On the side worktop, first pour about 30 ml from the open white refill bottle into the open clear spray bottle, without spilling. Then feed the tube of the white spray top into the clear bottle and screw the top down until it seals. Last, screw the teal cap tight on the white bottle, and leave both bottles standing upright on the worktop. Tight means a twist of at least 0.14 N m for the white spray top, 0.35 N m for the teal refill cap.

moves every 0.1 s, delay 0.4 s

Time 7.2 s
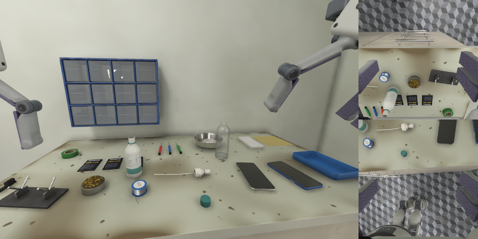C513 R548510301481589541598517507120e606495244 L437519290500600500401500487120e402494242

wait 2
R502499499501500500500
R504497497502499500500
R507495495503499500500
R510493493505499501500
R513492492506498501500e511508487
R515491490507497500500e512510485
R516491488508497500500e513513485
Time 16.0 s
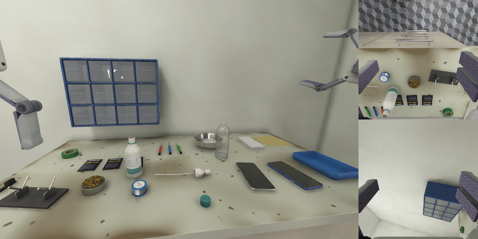C513 R601481367451474584494596526120e571501284 L437519290500600500401500487120e402494242

R473490507513494502500e497501502
R469488506514494503500e497501503
R468485504516493505500e497502502
R469481502518493508500e499503502
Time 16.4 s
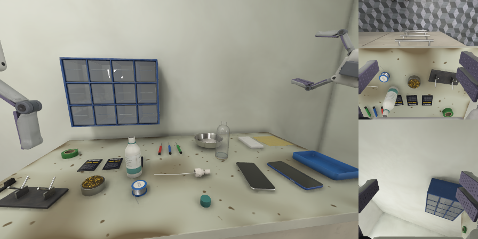C513 R594479370447465577492593536120e571501284 L437519290500600500401500487120e402494242

R472477498519494512500e499501501
R475476494520495515500e498502502
R480472490520496518500e498501502
R487470488519496521500e498502502
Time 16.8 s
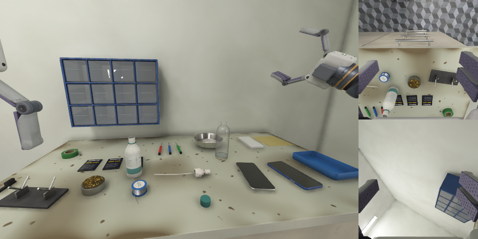C513 R581473372443446561482581555120e569502286 L437519290500600500401500487120e402494242

R494470485518497524500e499501500
R501473485516498527500e499502502
R509479487512496531500e499502502
R517487492508491535500e498502501
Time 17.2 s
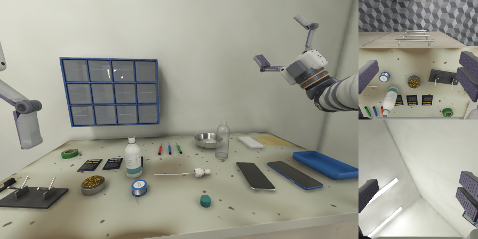C513 R571462369457418537461554574120e568503286 L437519290500600500401500487120e402494242

R525502501503484538500e501504503
R529517511501477539500e503507503
R529531519501471542500e503509505
R525540522502468543500e506508504
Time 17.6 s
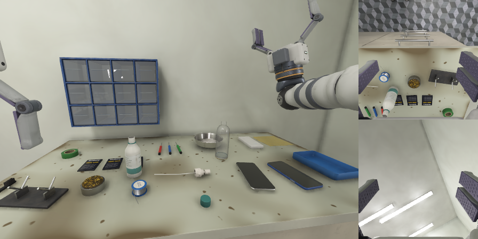C513 R573451363496401516441515579120e568504287 L437519290500600500401500487120e403494242

R518544524504468543500e506508503
R512545523505470543500e506507503
R506544521507472543500e507506502
R499541519508475541500e508508501
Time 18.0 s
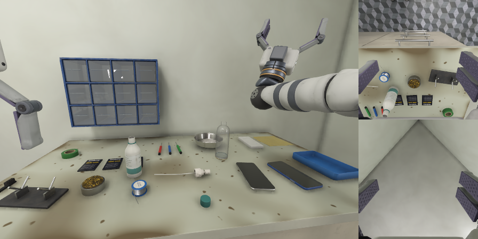C513 R584460369547415523421470553120e569507289 L437519290500600500401500487120e402494242

R495534515508478539500e508505501
R491532513508481537500e506504501
R490523510508484534500e507504500
R488520508507486531500e507505501
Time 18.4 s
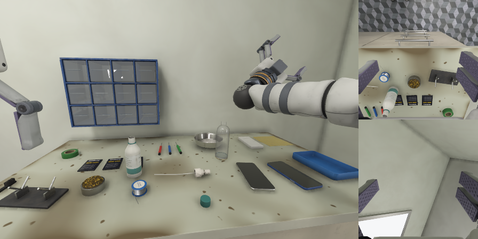C513 R589479378576453545442420515120e572511290 L436519290500600500401500487120e402494242

R488517506506489528500e506505500
R488511504506491524500e504502500
R490508503505492520500e505504501
R492505502504494516500e505502499
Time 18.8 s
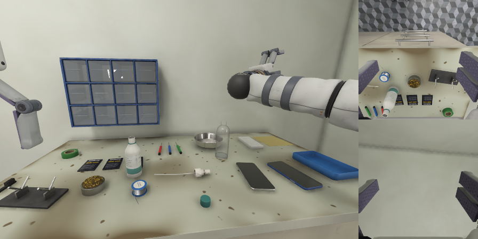C513 R585492383577489563491401494120e575513291 L437519290500600500401500487120e402494242

R494504501503496512500e503502500
R496501500502497508500e502500500
R498502500
hold
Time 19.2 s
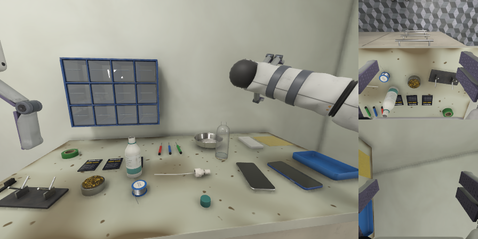C513 R580496385568509573527405486120e577514291 L437519290500600500401500487120e402494242

hold
hold
R498505499500499504500
R495511497500497508500
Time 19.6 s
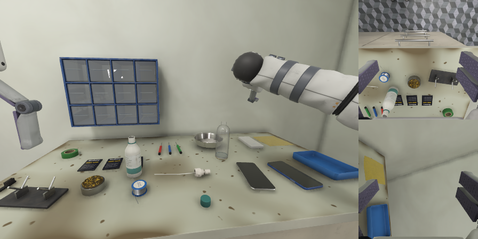C513 R578497385564514575537408485120e578514290 L437519290500600500401500487120e402494242

R492516495500495511500
R491519493500493513500
R490521492500493515500
R489522492501493516500
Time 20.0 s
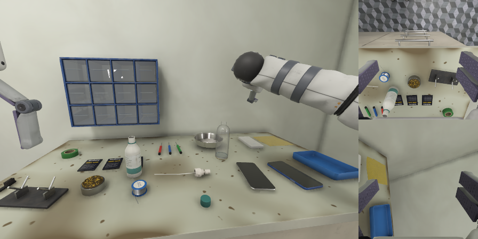C513 R578499384562517577542410486120e579515290 L437519290500600500401500487120e403494242

R488523493500492517500
R488524493500492517500
R488524493500492516500
R488525493500492516500
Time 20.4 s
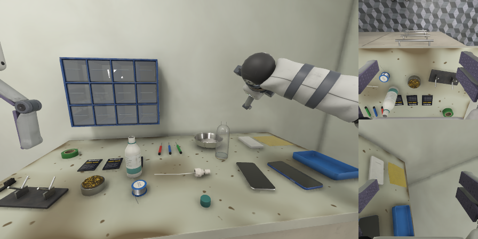C513 R573508381549528583561422490120e587518288 L437519290500600500401500487120e402494242

R488526493500492516500
R488527493500492516500
R487527493500492517500
R486528494500492517500
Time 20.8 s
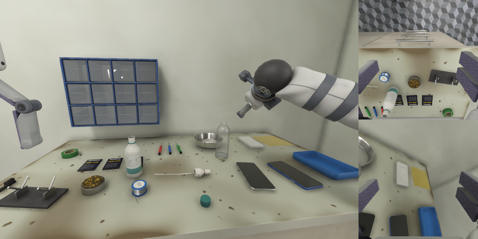C513 R568518378531537588579439498120e596524285 L437519290500600500401500487120e402494242

R486529494500492516500
R486531494500492516500
R486531495500492516500
R486531495500492516500
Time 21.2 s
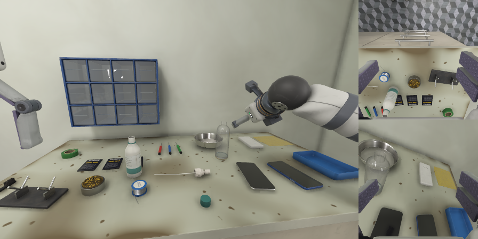C513 R562530375511542590591460508120e603531282 L437519290500600500401500487120e402494242

R487529496501492515500e512521489
R488526496501493514500
R491521497500495511500
R493515497500496508500
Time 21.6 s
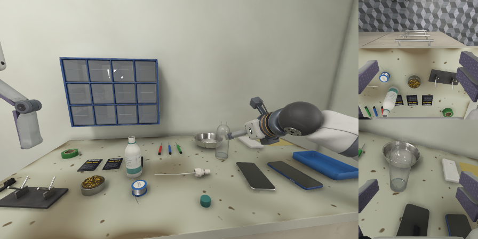C513 R556543372490541591597483518120e610539277 L437519290500600500401500487120e402494242

R496508498
hold
R500500500
hold
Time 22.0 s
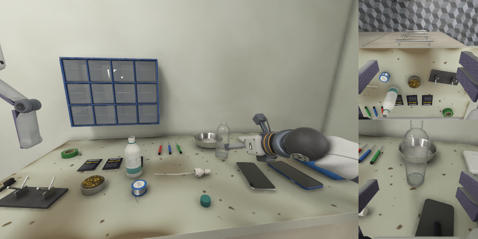C513 R552552371476537590597499526120e613545273 L437518290500600500401500487120e403494242

R500501502500500500465
R497504509
R495508517
R493511525
R491512529
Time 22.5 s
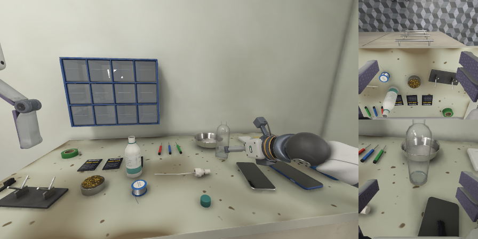C513 R551553371475537589596500527120e613546273 L437518290500600500401500487120e403494242

R491512530500500500500
R492510529
R493507525
R495504519
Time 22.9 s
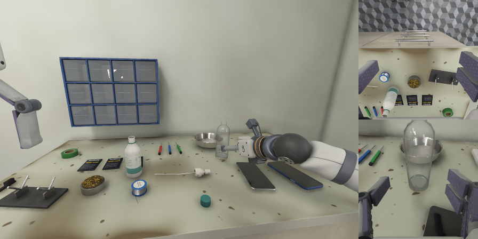C513 R548557381475538589596500527085e607547280 L437518290500600500401500487120e402494242

R498502510
hold
hold
R500500500500500500460
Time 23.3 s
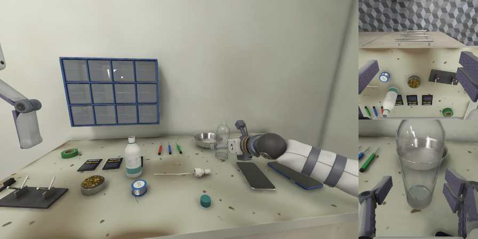C513 R545561391475538589596500527085e600547286 L437518290500600500401500487120e403494242

hold
hold
hold
hold
hold
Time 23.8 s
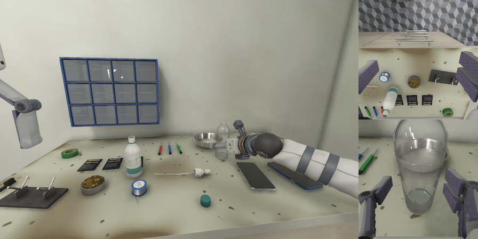C513 R545561392475538589596500527085e599547287 L437518290500600500401500487120e403494242

R500498500
R500488500500500500494
R499476500
R492469497500498500500
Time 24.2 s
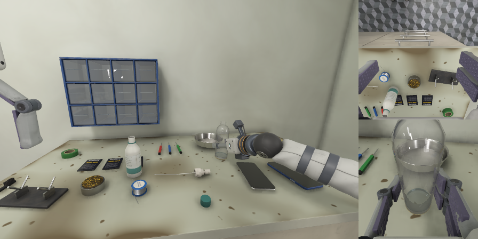C513 R545561392475538589596500527050e599547287 L437518290500600500401500487120e403494242

R483469494500496500500e493489505
R469480490500494500500
R458492486500491500500
R454499485501490500500
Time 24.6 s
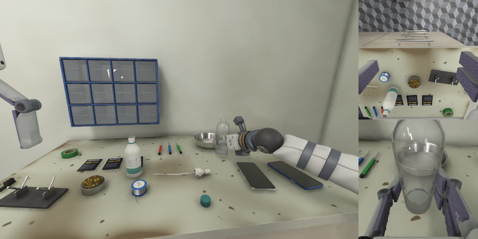C513 R545554392475538589596500527049e599543287 L437518290500600500401500487120e403494242

R453500485501490500500
R453500484500490500500
R453500484500489500500
R454500484500489501500e483502509
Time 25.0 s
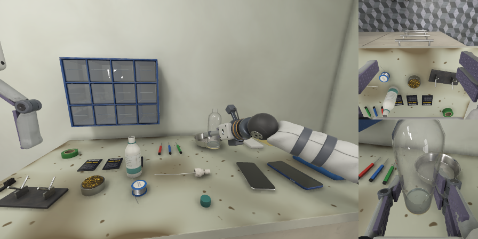C513 R530547387466538586593500537049e594542290 L437519290500600500401500487120e403494242

R454501484500490501500e481503509
R457505485500491500500e482503508
R463513487500491500500e484506507
R478522492
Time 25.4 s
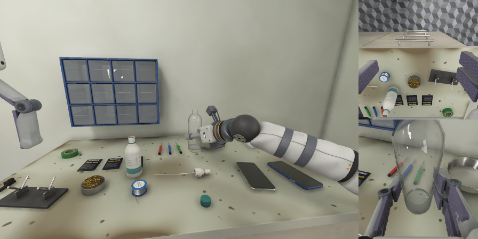C513 R510547380453537580586499551049e587541294 L437518290500600500401500487120e403494242

R492526497500498500500
R499527499
R501520500
R501510500
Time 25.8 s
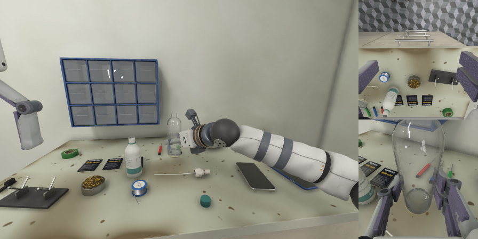C513 R493551374443537573579500562049e581544297 L437519290500600500401500487120e403494242

R500503500
hold
hold
R500501500500500500540 L502503504500498496500
